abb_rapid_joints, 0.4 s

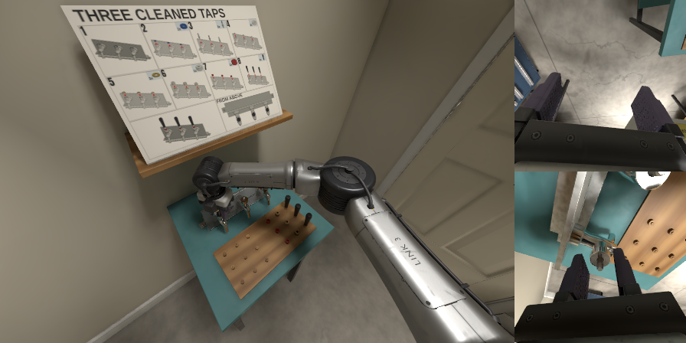R joints 93 12 -99 76 -85 82 -80, 587 -11 927, 0 0 -100, -60 -80 0, 35. L joints -6 122 27 121 127 -89 40, 356 353 1175, 0 0 -100, 0 -100 0, 94. Torso joints 351. Base. Head -19 44. Camera 238 -27 1424, 68 -23 -69, -32 -95 0
T_ROB_R: MoveAbsJ [92.6,12.4,-99.0,75.8,-85.3,82.3,-79.9], vmax, fine, tool0;
T_ROB_R: g_MoveTo 34.9;
T_ROB_L: MoveAbsJ [-6.2,122.3,27.2,120.7,127.1,-88.6,40.0], vmax, fine, tool0;
T_ROB_L: g_MoveTo 94.0;
Set_torso [350.8];
Set_base [0.0,0.0,0.0];
Set_head [-18.8,43.9];

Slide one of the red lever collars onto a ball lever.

T_ROB_R: MoveAbsJ [94.6,18.4,-98.0,84.3,-84.9,83.8,-88.5], vmax, fine, tool0;
T_ROB_L: MoveAbsJ [-6.2,122.3,27.2,120.8,127.2,-88.6,40.1], vmax, fine, tool0;
Set_base [0.0,0.1,0.0];
